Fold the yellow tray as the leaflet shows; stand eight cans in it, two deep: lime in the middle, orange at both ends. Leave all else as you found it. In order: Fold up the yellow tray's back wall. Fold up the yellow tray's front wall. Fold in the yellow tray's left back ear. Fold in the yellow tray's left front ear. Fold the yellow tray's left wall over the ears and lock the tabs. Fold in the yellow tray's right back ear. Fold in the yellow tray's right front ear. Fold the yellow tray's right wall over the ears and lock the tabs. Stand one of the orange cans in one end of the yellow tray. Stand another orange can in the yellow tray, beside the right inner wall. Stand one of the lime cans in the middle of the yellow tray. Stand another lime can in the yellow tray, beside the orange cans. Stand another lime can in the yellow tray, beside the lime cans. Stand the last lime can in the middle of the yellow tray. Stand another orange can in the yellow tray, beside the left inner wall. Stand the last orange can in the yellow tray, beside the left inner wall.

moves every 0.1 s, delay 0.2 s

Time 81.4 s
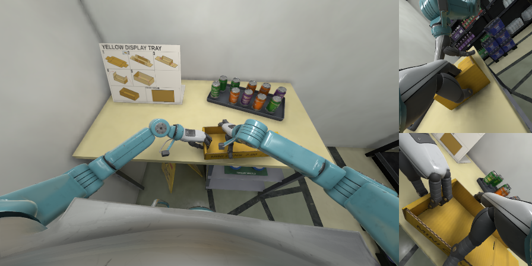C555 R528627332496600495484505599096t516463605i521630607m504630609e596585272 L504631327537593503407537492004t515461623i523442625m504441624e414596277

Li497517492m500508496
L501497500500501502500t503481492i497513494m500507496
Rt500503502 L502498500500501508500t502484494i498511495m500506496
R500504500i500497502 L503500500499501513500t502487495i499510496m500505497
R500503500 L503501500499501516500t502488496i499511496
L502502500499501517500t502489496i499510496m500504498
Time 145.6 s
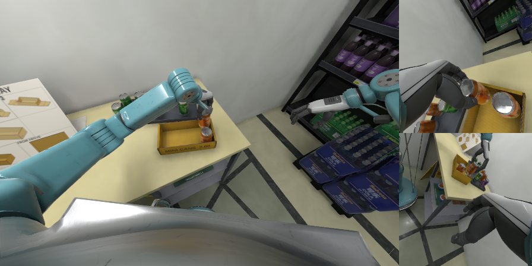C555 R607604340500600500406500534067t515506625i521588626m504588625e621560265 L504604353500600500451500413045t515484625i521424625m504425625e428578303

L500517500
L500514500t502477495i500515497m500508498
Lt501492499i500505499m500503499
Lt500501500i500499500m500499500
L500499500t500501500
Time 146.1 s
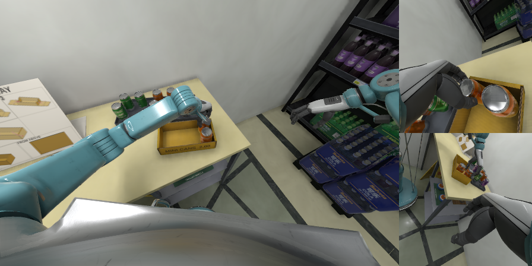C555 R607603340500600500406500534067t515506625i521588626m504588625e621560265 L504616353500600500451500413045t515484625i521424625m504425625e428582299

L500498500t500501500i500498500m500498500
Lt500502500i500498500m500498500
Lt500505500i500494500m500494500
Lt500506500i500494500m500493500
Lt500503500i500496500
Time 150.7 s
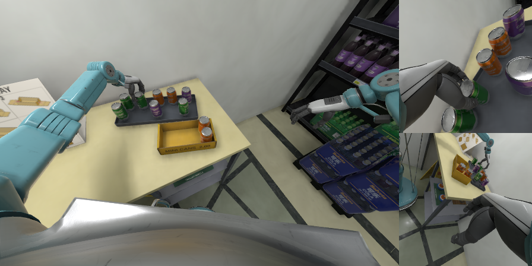C555 R607603340500600500406500534067t515506625i521588626m504588625e621560265 L418616397500600500475500403046t515485624i521423625m504425625e406566302

L500482500t502470493
L500466500e490487500
L502452498500501500500
L508447494500502500500
L516448488500502500500
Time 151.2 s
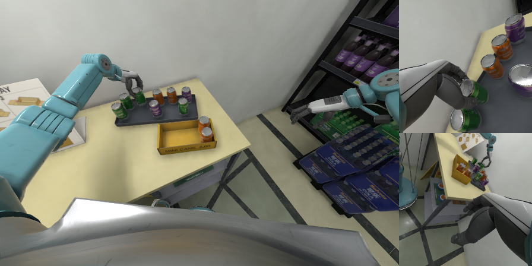C555 R607603339500600500406500534067t515506625i521588626m504588625e621560265 L418607396500600500475500403045t514485624i522424625m504425625e403563302

L524457480500502500500
L532468472500502499500
L538481467500502499500
L541491465499502500500
L543497465499502500500
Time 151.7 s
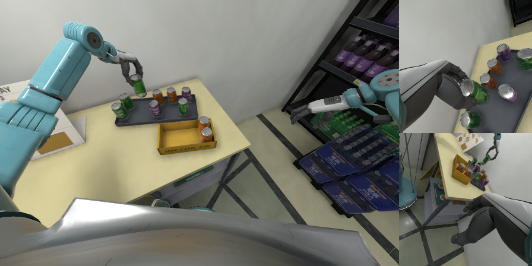C555 R607603340500600500406500534067t515506625i521588626m504588625e621560265 L429585387500600501472501404045t514485624i522424625m504425625e397559300

L544499464500502499500
L544500464500502499500e502507498
L543500464499502500500
L543500464499502500500
L543500464499502499500
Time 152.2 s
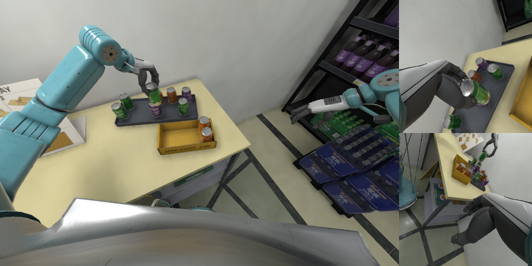C555 R607603340500600500406500534067t515506625i521588626m504588625e621560265 L452583368500600501469501405045t514485624i522424625m504425625e396563297

L543500464500502499500
L543499464500502500500
L543501464499502500500
L542504465499502500500t504470493
L539511468
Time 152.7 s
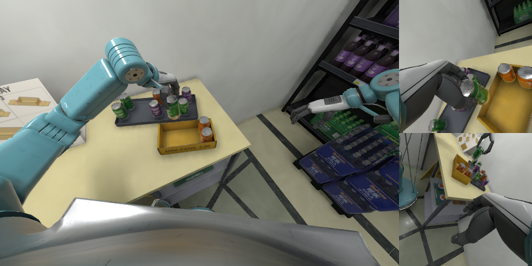C555 R607603340500600500406500534067t515506625i521588626m504588625e621560265 L474584349500600501466501406045t514485624i522424625m504425625e404568300

L534520472500502500500
L524525479
L513526488
L505520495
L501510499
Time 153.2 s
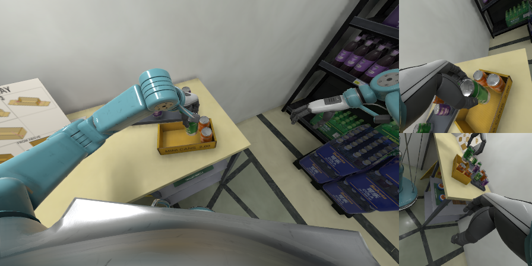C555 R607603340500600500406500534067t515506625i521588626m504588625e621560265 L491593335500600500463500407045t516485625i522424625m504425625e416575302

hold
hold
L500508500
L500519500
L500529500e493508490
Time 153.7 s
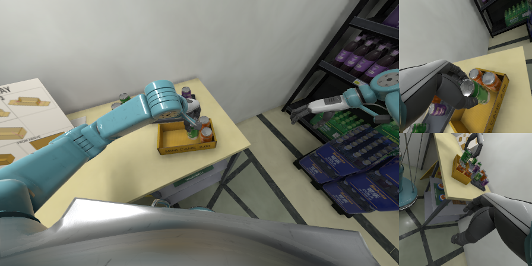C555 R607603340500600500406500534067t515506625i521588626m504588625e621560265 L492597334500600500463500407045t516485625i522424625m504425625e417578300

L500533500
L500530500
L499524500
L500517500t501470493m501510498
L500513500t501477495i498516497m501508498
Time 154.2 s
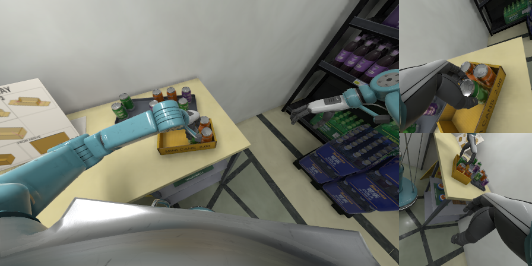C555 R607604340500600500406500534067t515506625i521588626m504588625e621560265 L492612334500600500463500407045t516485625i522424625m504425625e414582295

Lt500492499i499505499m500503499
Lt501500500i500499500m499500500
Lt501501500m499499500
L500499500t500501500i501498500m500498500
Lt500502500i500498500m500497500
Lt500505500i500494500m500494500
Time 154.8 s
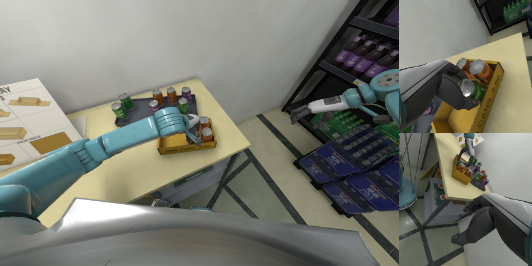C555 R607604340500600500406500534067t515506625i521588626m504588625e621560265 L492616334500600500463500407050t516487624i522422625m503424625e413584293

Lt500505500i499493500m500493500
Lt500503500i499496500
hold
L500493500t500499500
L500482500
L499470504t500503500i500496500m501496500
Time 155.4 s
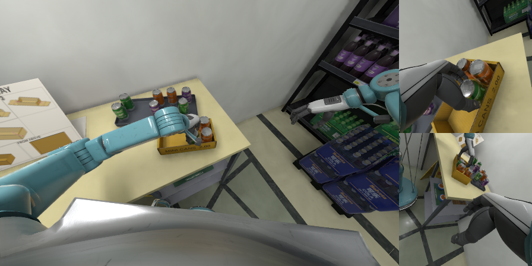C555 R607604340500600500406500534067t515506625i521588626m504588625e621560266 L492616334500600500463500407061t516492625i521416625m504416625e414584293

L497463510500501500500
L493466523500503500500
L489481538500505500500m500498500
L486494549500506500500
L485499553500507500500e495483510
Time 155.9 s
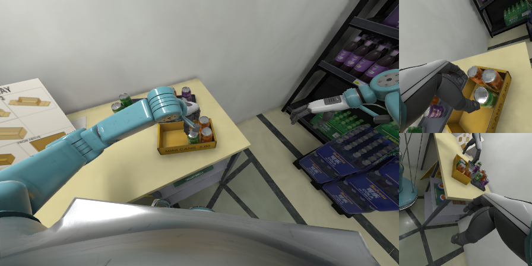C555 R607604340500600500406500534067t515506625i521588626m504588625e621560266 L491602339500600500461500408067t515494625i521412625m504413625e414578298

L484500553500507500500e498483511
L484501553500507500500
L485503552500507500500
L485506551501507500500
L488511541501506500500
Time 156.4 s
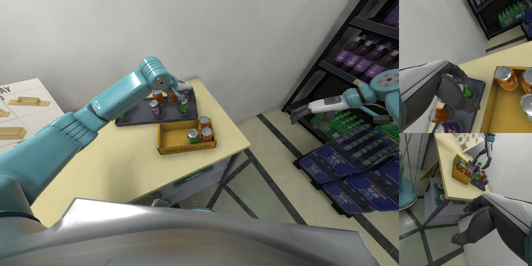C555 R607603340500600500406500534067t515506625i521588626m504588625e621560265 L483600366500600499450499413068t515495625i521412625m504412625e413570304

L493517526
L497516512
L499510503
hold
hold
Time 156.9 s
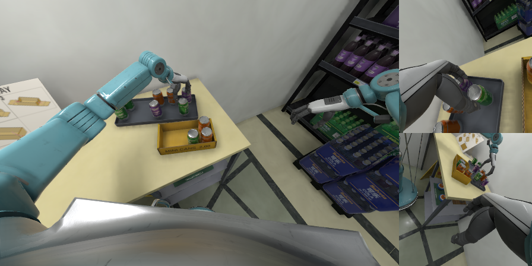C555 R607603339500600500406500534067t515506625i521588626m504588625e621560265 L478606384500600499443499418068t515495625i521412625m504412625e420566308

hold
L500509500
L499518500t500498500i500503500m500503500
L500523499t500492500i500508500m500508500
L500521499t500488500i500512500m500512500
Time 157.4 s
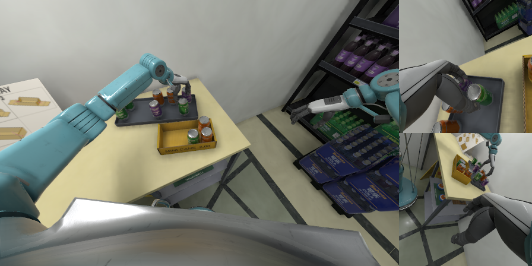C555 R607603340500600500406500534067t515506625i521588626m504588625e621560265 L478608384500600500444500417068t515495625i521412625m504412625e420567308

L500513500t500489500i500512500m500512500
Lt500490500i500512500m500512500
Lt500498500i500502500m500500499
Lt501485498i499508499m500502499
Lt502473494i499514497m500504498
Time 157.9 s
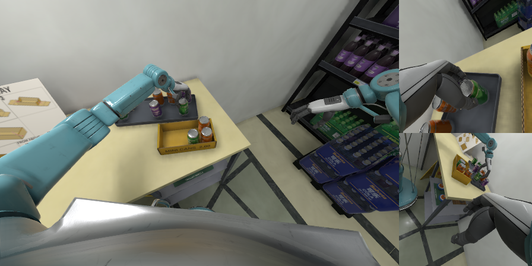C555 R607603340500600500406500534067t515506625i521588626m504588625e621560266 L477616384500600500444500417048t515486625i521423626m504424626e421570306

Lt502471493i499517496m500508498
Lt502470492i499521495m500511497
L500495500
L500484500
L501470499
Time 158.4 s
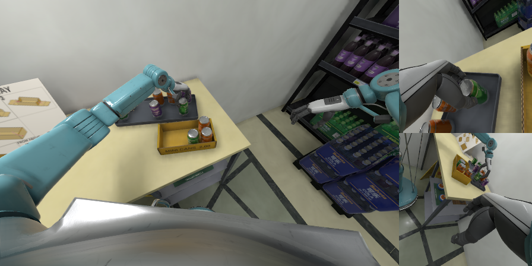C555 R607603340500600500406500534067t515506625i521588626m504588625e621560266 L477616384500600500444500417045t516483624i521423626m504423625e421570306

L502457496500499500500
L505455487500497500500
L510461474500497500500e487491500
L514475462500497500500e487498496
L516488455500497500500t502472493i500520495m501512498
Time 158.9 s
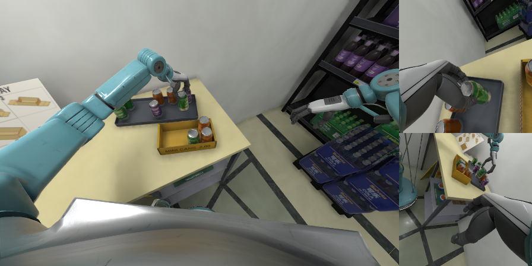C555 R607603339500600500406500534067t515506625i521588626m504588625e621560265 L478600381500600500445500416042t515482624i521425625m503425625e418566308

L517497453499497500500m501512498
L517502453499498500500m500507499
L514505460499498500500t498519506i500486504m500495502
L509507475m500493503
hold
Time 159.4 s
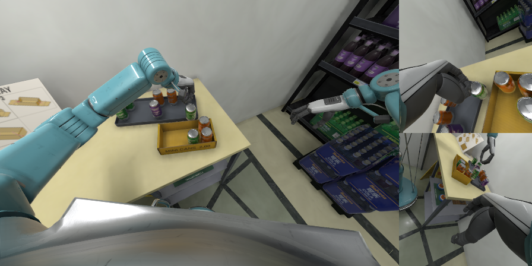C555 R607604340500600500406500534067t515506625i521588626m504588625e621560266 L487594359500600500450500414000t517455618i521444621m504438622e413569305

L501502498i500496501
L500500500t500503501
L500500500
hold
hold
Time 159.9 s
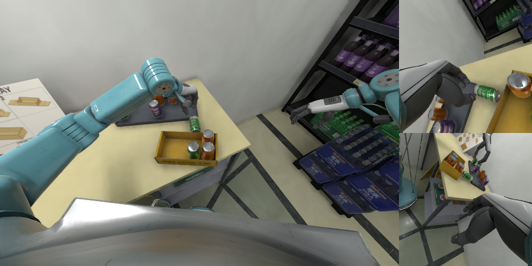C555 R607604340500600500406500534067t515506625i521588626m504588625e621560265 L489596352500600500451500413029t515475624i521431625m504431625e413571303

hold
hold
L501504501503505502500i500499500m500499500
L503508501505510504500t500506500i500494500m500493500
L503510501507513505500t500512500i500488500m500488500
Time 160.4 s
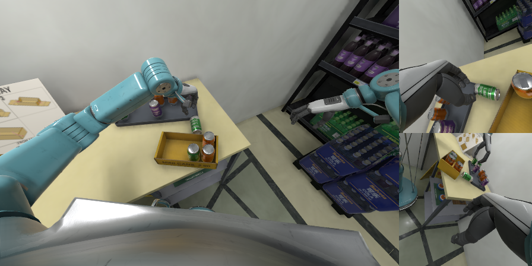C555 R607604340500600500406500534067t515506625i521588626m504588625e621560266 L489596352500600500451500413030t515476625i521431625m504431625e413571303

L503511502508514505500t500517500i500484500m500484500
L504512502508515505500t500517500i500484500m500484500
L504512502508516505500
L504511502508516505500
L503512501508516506500
